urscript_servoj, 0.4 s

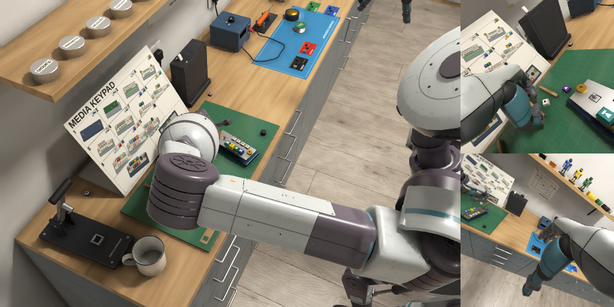R joints 102 132 -47 130 112 -70 12, 327 -561 405, 0 0 -100, 100 -9 0, 119, tips 21 -14 152, 30 130 154, 6 130 155. L joints 132 19 -126 97 50 -34 78, 791 -88 34, 8 -5 -100, -86 50 -10, 9, tips 24 -37 133, 26 -79 135, 8 -54 92. Torso joints 439. Camera 262 696 1097, 27 -58 -77, -90 -43 1
servoj([1.7808, 2.2971, -0.8146, 2.2626, 1.9516, -1.2295, 0.2050]) # right
rq_move(0) # right
set_thumb([0.021, -0.014, 0.152]) # right
set_index([0.030, 0.130, 0.154]) # right
set_middle([0.006, 0.130, 0.155]) # right
servoj([2.2959, 0.3357, -2.2071, 1.6970, 0.8758, -0.5861, 1.3554]) # left
rq_move(235) # left
set_thumb([0.024, -0.037, 0.133]) # left
set_index([0.026, -0.079, 0.135]) # left
set_middle([0.008, -0.054, 0.092]) # left
set_torso([0.439])

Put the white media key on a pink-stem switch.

servoj([1.7810, 2.2975, -0.8139, 2.2635, 1.9519, -1.2296, 0.2055]) # right
servoj([2.2490, 0.3205, -2.1850, 1.6937, 0.8211, -0.6227, 1.3962]) # left
rq_move(234) # left
set_index([0.025, -0.080, 0.136]) # left
set_middle([0.008, -0.054, 0.093]) # left
